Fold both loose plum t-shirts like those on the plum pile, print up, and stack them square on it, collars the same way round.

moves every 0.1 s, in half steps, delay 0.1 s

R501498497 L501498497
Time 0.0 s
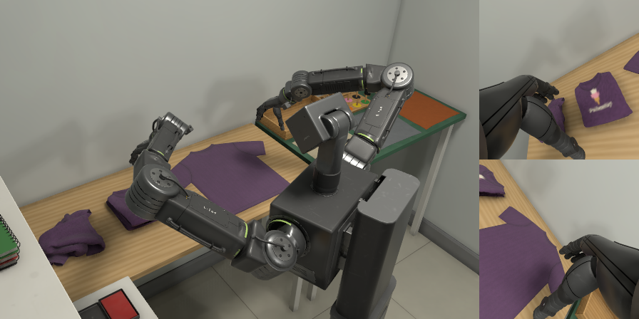C536 R538737622500600500418500558081t513490603i518589604m503590605r489590602l476588586e628678588 L446731549500600500582500442081t513510603i518411604m503410605r489410602l476412586e462681459

R501494497 L501494497
R501484497e498486501 L501484497e499486503
R501468497e498468501 L501468497e498470501
R501450497e498452501 L501450497e498454501
R501434497e498444501 L501436497e500444500
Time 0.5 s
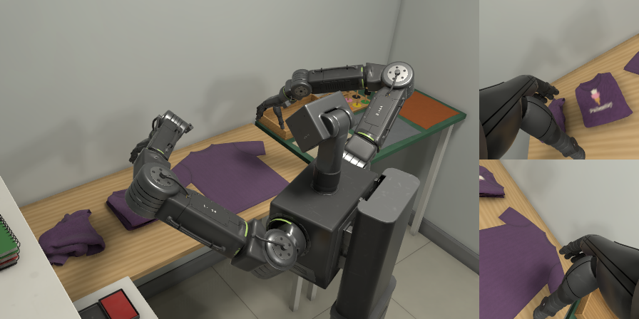C536 R538736622500600500418500558081t513490603i518589604m503590605r489590602l476588586e628676588 L446730549500600500582500442081t513510603i518411604m503410605r489410602l476412586e463679459

R501430497e500442500 L500432496e500440500
R501432497e500440500 L501432497e501440502
R501436497e498442501 L501436497e500442500
R501440497e498442501 L501440497e501444502
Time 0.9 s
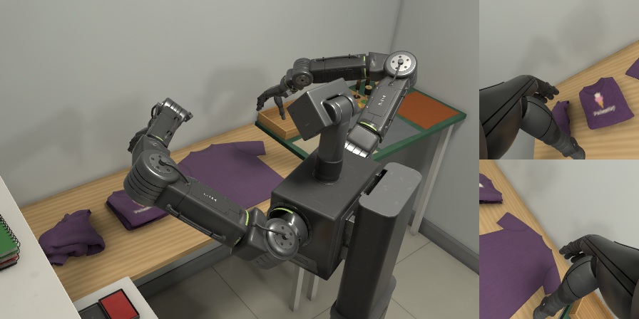C536 R538726622500600500418500558081t513490603i518589604m503590605r489590602l476588586e628667588 L446720549500600500582500442081t513510603i518411604m503410605r489410602l476412586e463670459

R501442497e498444501 L501444497e500444500
R501442497e498444501 L501444497e500444500
R501444497e499444503 L501444497e498446501
R501442497e499442503 L501444497e498444501
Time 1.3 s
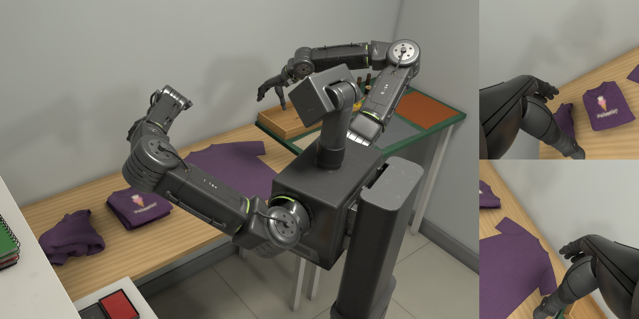C536 R538716622500600500418500558081t513490603i518589604m503590605r489590602l476588586e628658588 L446710549500600500582500442081t513510603i518411604m503410605r489410602l476412586e463661459

R501446497e497442504 L500446496e498444501
R500454496e495444504 L500454496e498446501
R500470496e495460504 L500470496e498462501
L501484497
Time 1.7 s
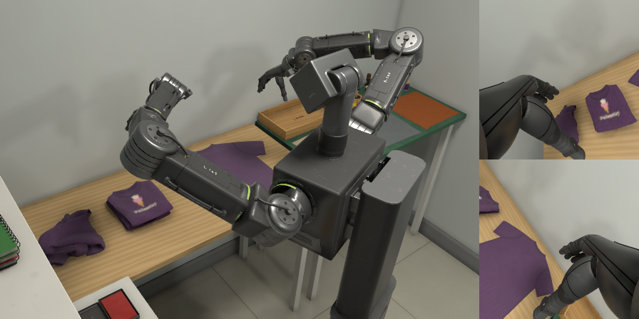C536 R538708622500600500418500558081t513490603i518589604m503590605r489590602l476588586e628649588 L446702549500600500582500442081t513510603i518411604m503410605r489410602l476412586e463652459

L501494497
R501496497
hold
hold
B501499499
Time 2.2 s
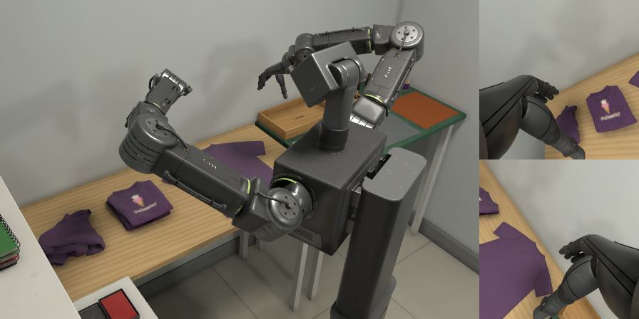C536 R537706622500600500418500558081t513490603i518589604m503590605r489590602l476588586e628646589 L446700549500600500582500442081t513510603i518411604m503410605r489410602l476412586e462650459

B507494493
B517486482
B527477471
B535469461
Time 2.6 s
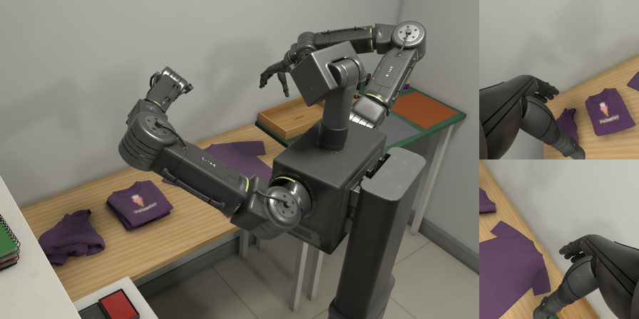C536 R540705625500600501420500560081t513490603i518589604m503590605r489590602l476588586e629646591 L447699554500600501580501441081t513510603i518411604m503410605r489410602l476412586e461650466

B542463454
B546459450
B548458448
B546459449
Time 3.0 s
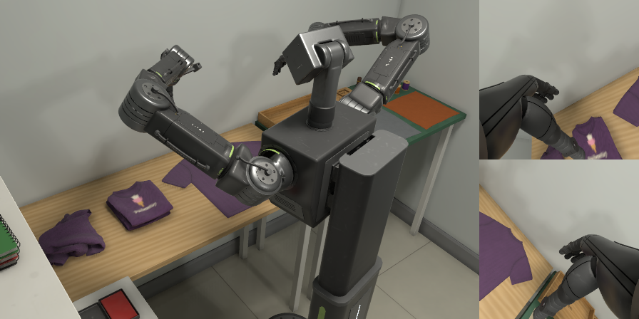C536 R553706652500600500428500569081t513490603i518589604m503590605r489590602l476588586e637646605 L452700594500600500572500431081t513510603i518411604m503410605r489410602l476412586e455650502

B543462452
R503496492 B537467459
B530474468
B520483478
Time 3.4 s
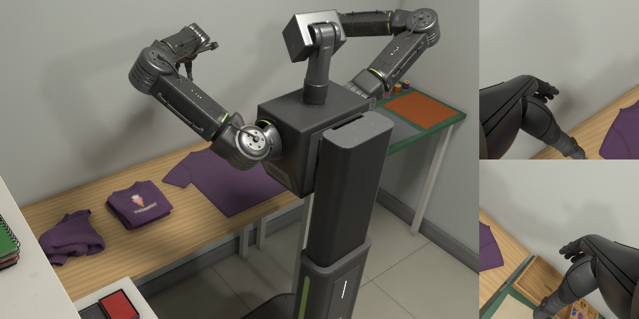C536 R570706675500600500437500578081t513490603i518589604m503590605r489590602l476588586e649646618 L462700630500600500563500422081t513510603i518411604m503410605r489410602l476412586e453649542

B510492489
hold
hold
hold
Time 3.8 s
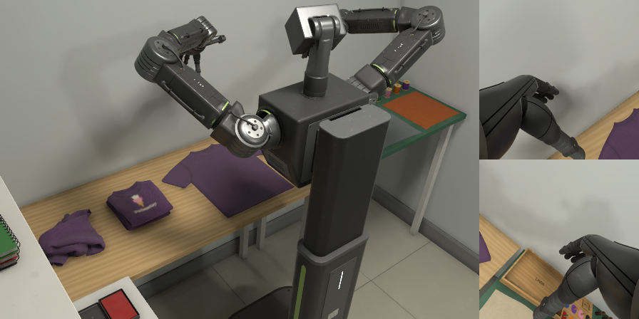C536 R578706684500600500442500581081t513490603i518589604m503590605r489590602l476588586e653646622 L468700645500600500558500419081t513510603i518411604m503410605r489410602l476412586e454649553

hold
hold
hold
hold
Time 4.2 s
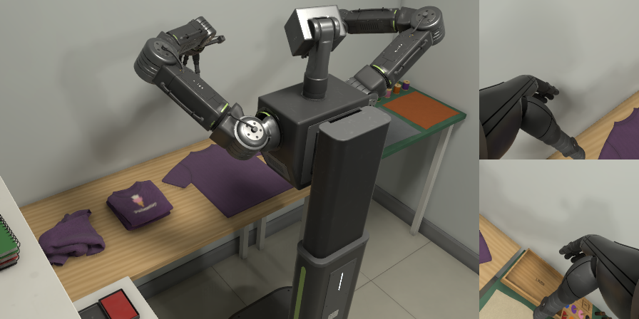C536 R578706683500600500442500581081t513490603i518589604m503590605r489590602l476588586e653646622 L468700644500600500559500419081t513510603i518411604m503410605r489410602l476412586e454650554

hold
hold
hold
hold
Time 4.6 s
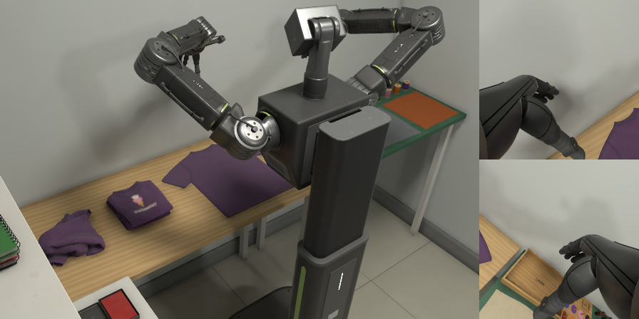C536 R578706683500600500442500581081t513490603i518589604m503590605r489590602l476588586e653646622 L468700644500600500558500419081t513510603i518411604m503410605r489410602l476412586e454650554

hold
R503506496498500501500
R509518496497502504500e512522507
R515540495494502505500e522546514
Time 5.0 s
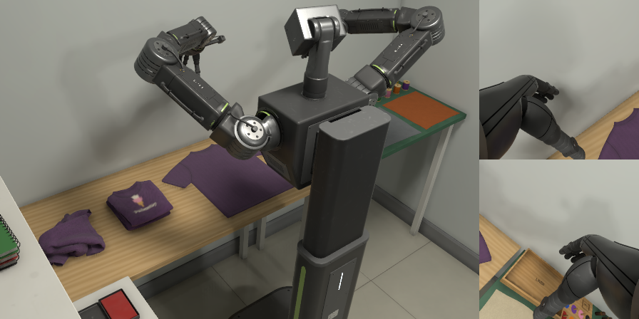C536 R578706684500600500442500581081t513490603i518589604m503590605r489590602l476588586e653647622 L468700644500600500558500419081t513510603i518411604m503410605r489410602l476412586e454650554

R519564493488502508500e532568520
R514592487485498510500e535600532
R499618476479494512500e534622539
R473638458478488513500e523648551
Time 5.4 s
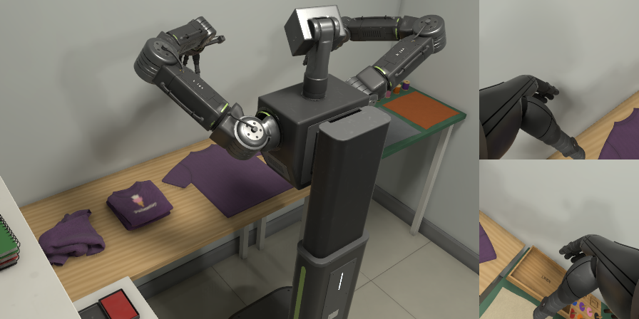C536 R581715683496600494442502582081t513490603i518589604m503590605r489590602l476588586e657656625 L468700644500600500558500419081t513510603i518411604m503410605r489410602l476412586e454650554

R438652437475480512500e506666562
R402656412475470512500e479678570
R363650384478458513500e451686577
R334634356482446513500e417682581
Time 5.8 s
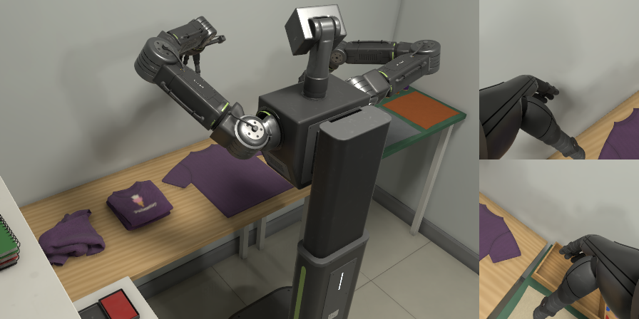C536 R574738675490598481435508575081t513490603i518589604m503590605r489590602l476588586e660679633 L468700644500600500558500419081t513510603i518411604m503410605r489410602l476412586e454649554

R315610330488434512500e383666584
R308586307498424510500e350642584
R315560290507418510500e327612580
R336540282516416510500e313584569
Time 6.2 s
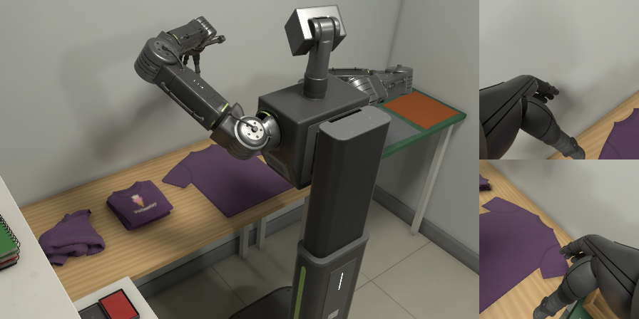C536 R547758651492595469414509550081t513490603i518589604m503590605r489590602l476588586e645707646 L468700644500600500558500419081t513510603i518411604m503410605r489410602l476412586e454650554

R364524284522416509500e307556556
R396516297527418509500e309530542
R428512315531422509500e323510529
R453510340531430509500e342494517
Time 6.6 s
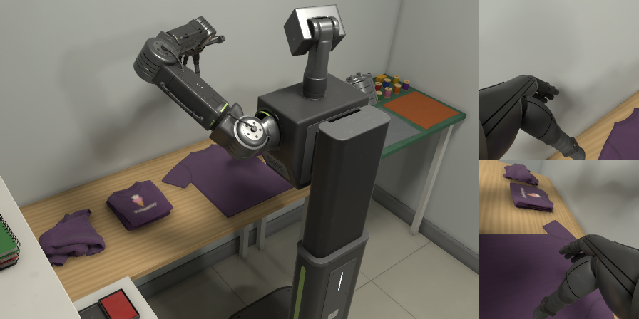C536 R525763623500597475401503514081t513490603i518589604m503590605r489590602l476588586e616718656 L468700644500600500558500419081t513510603i518411604m503410605r489410602l476412586e454649554

R474510370531440509500e363484507
R488508399526452507500e392480502
R496508428521464506500e420482499
R500506455512478503500e448486499
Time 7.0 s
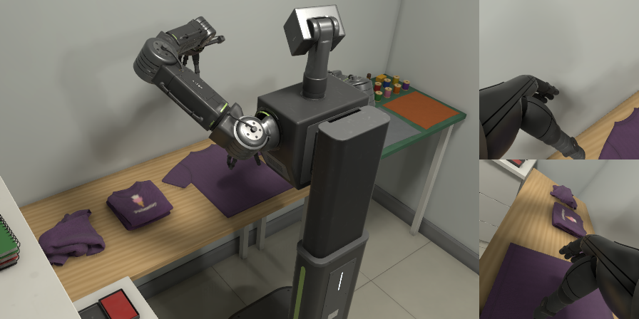C536 R516765597501600494404500474081t513490603i518589604m503590605r489590602l476588586e592717658 L467700644500600500558500419081t513510603i518411604m503410605r489410602l476412586e454649554

hold
R502500490503494501500
hold
hold
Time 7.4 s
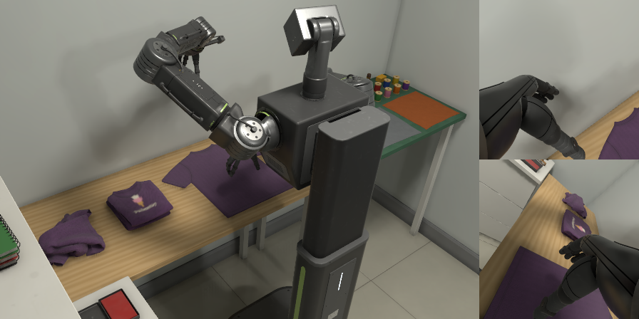C536 R516766592500600500407500464081t513490603i518589604m503590605r489590602l476588586e586716658 L468700644500600500558500419081t513510603i518411604m503410605r489410602l476412586e454650554

hold
hold
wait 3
R498502492500498500500r500498500l500499501 L496522491500508500500t500499500r500502500l500501501
R496508487500496500500t500508502i500496501m500498500r500496500l500497502 L488544484500516500500t500491502i500504501m500503500r500504500l500503502
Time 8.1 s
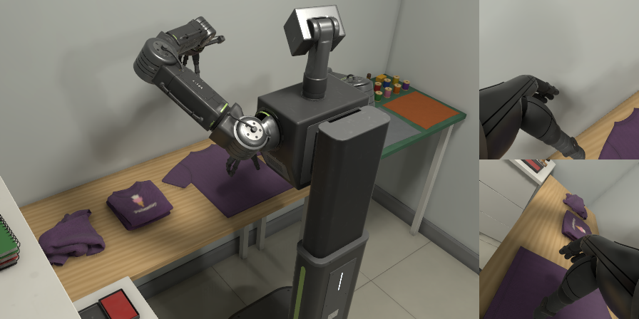C536 R516766592500600500407500464081t513490603i518589604m503590605r489590602l476588586e586716658 L468700644500600500558500419081t513510603i518411604m503410605r489410602l476412586e454650554

R493514481500494500500t500502501i500498501r500498500l500499501 L481566474500524500500t500498501i500502501m500502500r500502500l500501501
R489516478500492500500t500505501i500497501r500495500l500496502 L477576471500528500500t500491502i500503501m500502500r500505500l500504502
R490518476500492500500t500520503i500489503m500492501 L475584468500530500500t500479501i500509502m500506500e463548465
R490518474500492500500t500505500i500495500m500495500r500496500l500497502 L477588467500532500500t500496500i500505500m500505500r500505500l500503502e465550464
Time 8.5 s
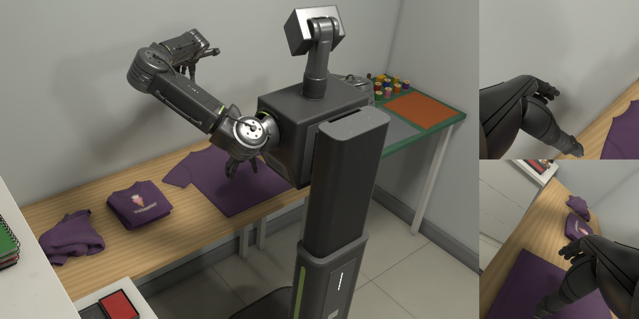C536 R515768589500600500408500461080t513494605i518586605m503588605r490585602l477584588e584717657 L464710641500600500548500412078t513504605i518414605m503413605r490415602l477416588e449655550

R490520476500492500500i500498500m500495500r500496500l500499501 L476594465500534500500m500505500r500504500l500501501e466552461
R488520475501490502500t500495498i500500498m500496499r500495500l500498501 L478596464502536499500t500506499i500500499m500505500r500505500l500502501e468554462
R488522475501490502500t500499499i500499498m500496500 L475598463500538500500t500502499i500503500m500505500r500504500e470560466
R487522473500490500500t500503500i500496498m500495500r500495500l500496502 L477600462500540500500t500493500m500502500r500504500l500503501e473558462
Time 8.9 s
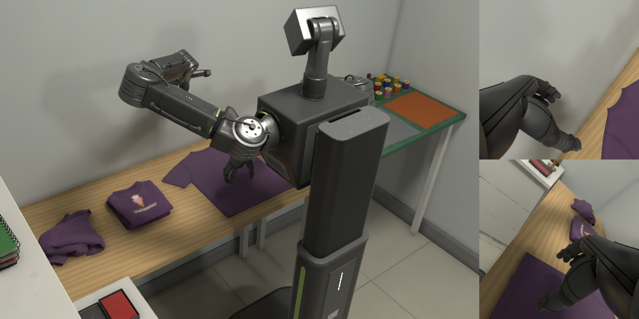C536 R513771585500600500410500456067t513500605i518579607m503581605r490580602l477580590e580719655 L460725636500600500531500405067t513499605i518419605m503420605r490420602l477420590e444662544

R488522475500490500500t500504500i500499499m500495500r500496500 L479600461500544500500t500500499i500502500m500502500r500502500
R488522475500490500500t500504500i500496500m500495500r500495500l500496501 L481600460500546500500t500496500i500504500m500505500r500505500l500504501
R488522475498490501500t500504500i500495500m500495500r500496500l500496501 L484598459502546499500t500498500l500503501
R489522472498492501500t500504500m500495500r500495500l500495500 L485596456502546499500t500495500i500504500m500505500r500505500l500505501
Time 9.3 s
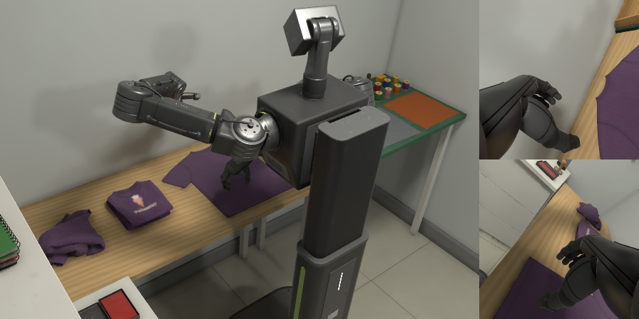C536 R510775582500600500413500451059t513504605i518575605m503575605r490574602l477575591e576721653 L457741630500600500507500400060t513496604i518424606m503424605r490425602l477424591e440672539

R490522474500492500500t500504500i500495500m500495500r500496500l500496500 L486596458500546500500t500496500i500504500m500505500r500504500
R490524474501492502500t500504500i500495500m500495500r500495500l500495500 L487594460500546500500t500496500m500505500r500505500l500505500e489566478
R489524478501492502500t500504500i500495500m500495500r500496500 L488594461500546500500t500496500i500504500m500505500r500504500e492570484
R490524480501492502500t500504500i500495500m500495500r500495500l500496500 L490594465500544500500t500496500i500504500m500505500r500505500l500504500e493568490
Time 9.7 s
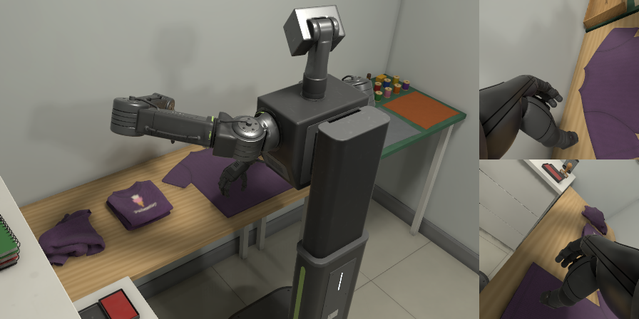C536 R508779577500600500415500447048t513508605i518569605m504569605r490569602l477570592e572723650 L454756624500600500482500402050t513491605i518428606m503430605r490430602l477429592e438680534

R491524482500492500500t500504500i500496500m500496500r500496500l500497500 L491594469500542500500t500496500i500504500m500504500
R492524484t500504500i500495500m500495500r500495500l500495500 L493594472500538500500t500496500i500504500m500505500r500504500l500504500
R492526484498494501500t500504500l500497500 L493594477503534501500t500496500i500505500r500503500
R493526486500494500500t500504500i500496500m500496500r500495500l500496500 L494594478503532501500t500495500i500503500m500502500r500504500l500504500
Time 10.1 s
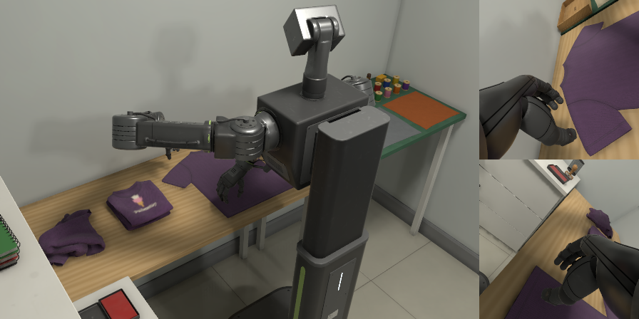C536 R506783575500600500417500444038t513513605i517563605m504563605r490564602l477565592e569725648 L452771619500600499461499408040t513487605i518433606m503435605r490435602l477433592e437691533

R495526489t500504500i500497500m500497500r500497500 L494590483501528502500t501481496i500510498m500505499
R497524490500496500500m500499500 L497582484501526502500t500499500i500502500m500501500
R499516494t501515497i500492499m500496499 L499558489500518500500t501486497i500510499m500506499
Rt500502500i500499500m500499500 L502532495t499508502i500498501m500499501
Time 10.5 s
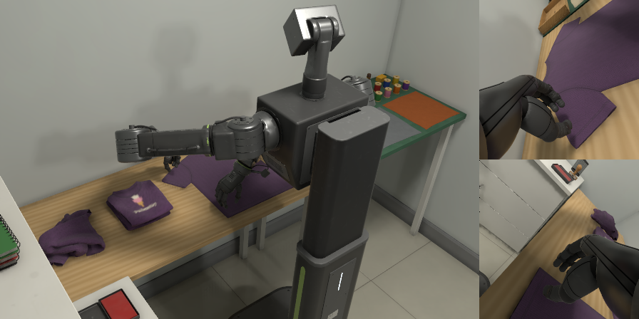C536 R505787573500600500418500442031t513517605i517560605m504560605r490560602l477562592e568727646 L451784616500600500448500414023t513475603i518440605m504439605r490438602l477436592e438702534

Ri500501500
hold
R502500499m500501500 L502500499t500504500m500499500
hold
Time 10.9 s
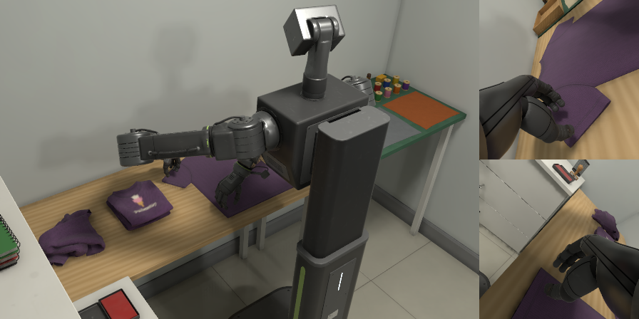C536 R505788573500600500419500442027t513520605i517559605m504559605r490560602l477562592e567728645 L451788616501600500445500417030t512482605i518439606m503438606r490438602l477436592e439706535

hold
R502508499 L503506501
R504516500 L504514503501500502500
R504524500501498502500 L505520502e503510516
R504526500 L506524504
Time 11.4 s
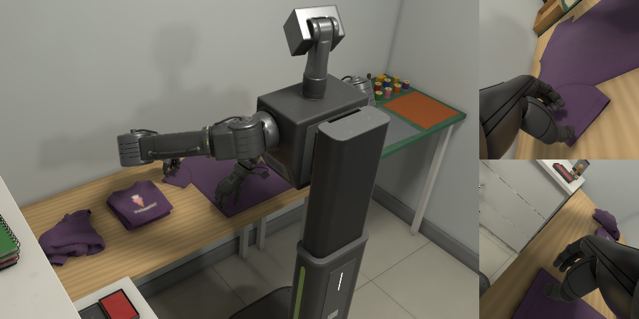C536 R505789573500600500419500442028t513519605i517560605m504560605r490560602l477562592e568729645 L451789616500600500445500417032t513483604i518438606m503438605r490438602l477436592e439707535

R505528502 L505524502
R504526500 L504524503
R504518500 L504518500
hold
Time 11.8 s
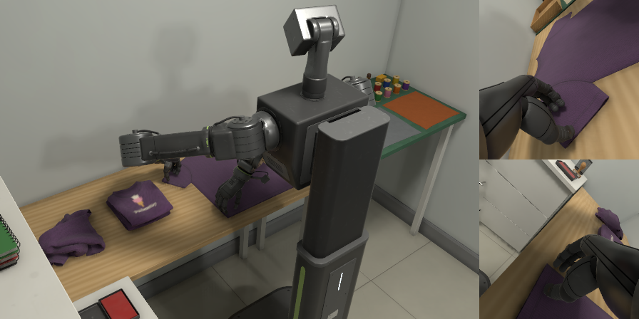C536 R505793573500600500419500441028t513519605i517560605m504560605r490560602l477562592e569731644 L451793616500600500445500417032t513483604i518438606m503438605r490438602l477436592e440708537

hold
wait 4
L504496500
hold
hold
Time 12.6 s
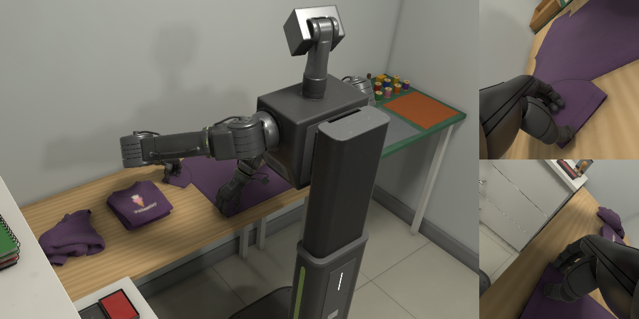C536 R505795573500600500419500441028t513519605i517560605m504560605r490560602l477562592e569731644 L451794616500600500445500417032t513483604i518438606m503438605r490438602l477436592e440709537

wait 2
R502500499 L502500499
R502502499 L502502499
R502504499
R502506499 L504504500
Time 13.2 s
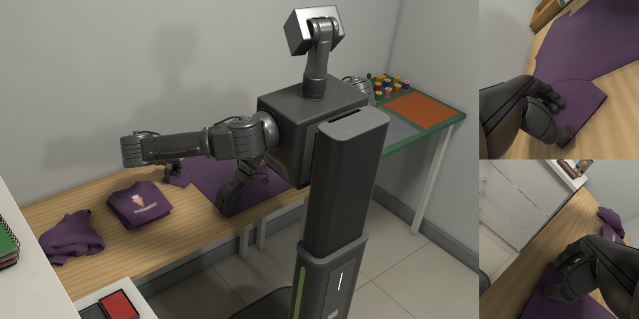C536 R505795573500600500419500441028t513519605i517560605m504560605r490560602l477562592e569731643 L451795616500600500445500417032t513483604i518438606m503438605r490438602l477436592e440709537

R502506499 L504504500
L504504498
R502504499 L502502499
R503506501
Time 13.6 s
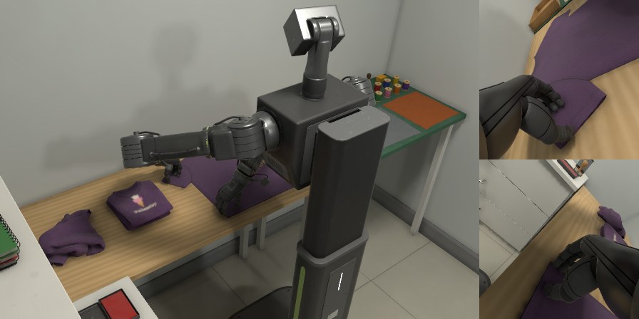C536 R505796573500600500419500441028t513519605i517560605m504560605r490560602l477562592e569732643 L452795616500600500445500417032t513483604i518438606m503438605r490438602l477436592e441710537

R503504501 L502500499
Rt500501500 L502502499
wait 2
Rt500502500i500498500m500498500r500498500l500498500 Lt500498500i500502500m500502500r500502500l500502500
Rt501511497i500495499r500494500l500494500 L503500501t501490498i500506499m500503499r500506500l500506500
R504504500t502523493i500489497m500494498 L504502503t502478494i500512497m500506498r500506500
R505502502t504535485i500482494m500491497r500495500l500495500 L504502505t504466486i499519494m500510497r500505500l500505500
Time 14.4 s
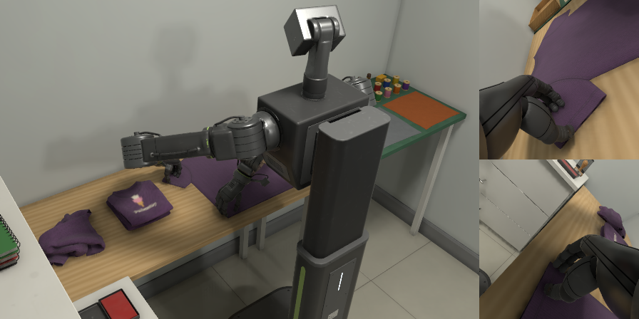C536 R505796573500600500419500441025t513520604i517558605m504558605r490558602l476560592e569732643 L452796616500600500445500417028t513481604i518440605m503440605r490440602l477438592e441710537

R506502504t504533482i499481493m500489496r500497500l500497500 Lt504466482i499520492m500511496r500504500l500504500
R508500503t503523486i499485494m500491497r500497500l500497500 L506500504t503477487i500515494m500509498r500504500l500504500
R508502503i499483494m500493498r500496500l501496500 L506500504t503482490i500517494m500506499r500504500l500504500
Rt504521487r500496500 L507500505t503483490i500518493m500506499r500504500l500504500
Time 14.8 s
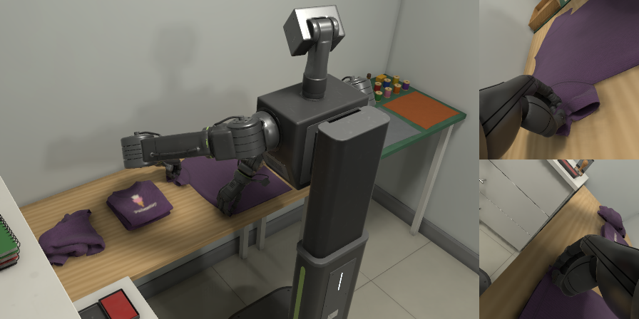C536 R506796573500600500419500441000t513540599i517551603m503550602r490553602l476555592e570732643 L452796617500600500445500417000t514458597i517448603m503449602r490446602l476444592e441711538

R505504502t504522487i500481493m500493499l500496500 Lt503483490i498520492m501507498r500504500l500504500
R505504502m501493498r500497500l500497500 L504502505t503484491i499519493r500504500l500504500
R506504504i498481492m501492497r500497500l500497500 L504502505t503483490i497519492m501506498r500504500l501504500
R508504503r500496500l500497500 L506502504t502484491i494516494m500507498r500504500l501504500
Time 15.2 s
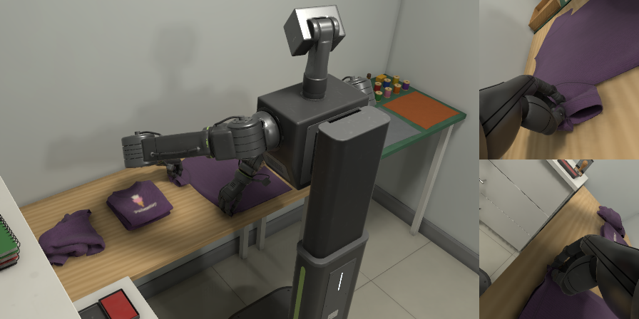C536 R506796574499600500419499441000t514541599i520550604m503549604r490549602l477551592e570732644 L452796618500600500445500417000t514456597i522450604m504452603r490450602l476449592e441711539

R508504503t503523486i496481492m500491497 L506502504t503482489i495518492
R506504504t504525483i497479491m500490496l500498500 L507502505t504480487i496521491m500509497l500502500
R507504505t504526482i497478490 Lt504479485i495521490m500510496r500502500l500502500
Rt504527481m500489495r500498500l500498500 L504504505t505478485i496522490
